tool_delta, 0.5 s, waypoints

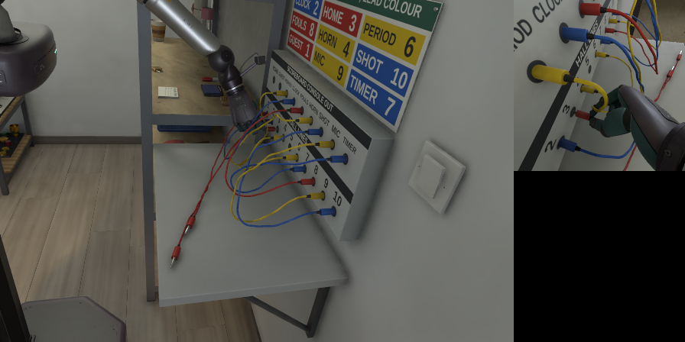R 71 459 1032, 48 78 41, 22 34 -91, 0, tips 19 35 125, 27 50 125, 7 44 70, -10 41 62, -21 40 56. Base. Camera 607, 7 51 86, 99 -13 0

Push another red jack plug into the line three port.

R526494514501501499501t497509497i491495498m500500496r500501496l500500497
